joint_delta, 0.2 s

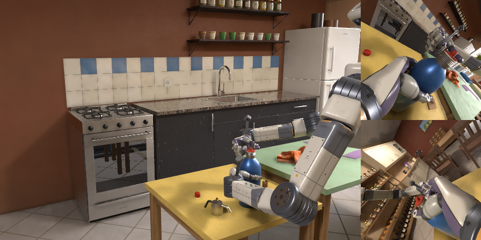R joints 50 17 -60 55 139 -81 -12, 488 30 251, -86 50 -6, 50 87 0, 39, tips 15 10 124, 15 84 125, 7 44 74, -10 40 65, -21 39 59. L joints 13 31 -37 87 121 -39 -12, 478 36 140, -27 -94 -21, -96 27 -1, 89, tips 15 4 124, 21 -99 125, 4 -99 125, -13 -98 121, -28 -95 107. Torso joints 762. Base. Camera -151 1212 641, 64 -74 -20, -76 -65 -1

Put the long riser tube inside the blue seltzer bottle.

R522491513434501464483501t500499500i500501500m500500500r500500501l500500500 L501527530492522461498507t500508499i500496500m500492500r500494501l500491496 B500500500
